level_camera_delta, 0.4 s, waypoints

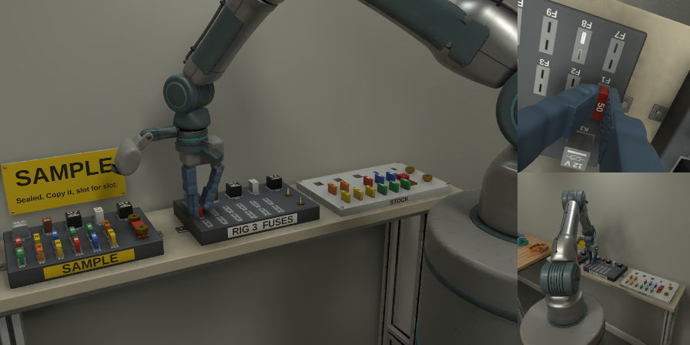R -137 460 1070, 1 100 0, -90 1 -44, 7. Base. Camera 489, -1 34 94, 100 2 0

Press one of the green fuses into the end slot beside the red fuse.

R499500500499500501515 B500501500
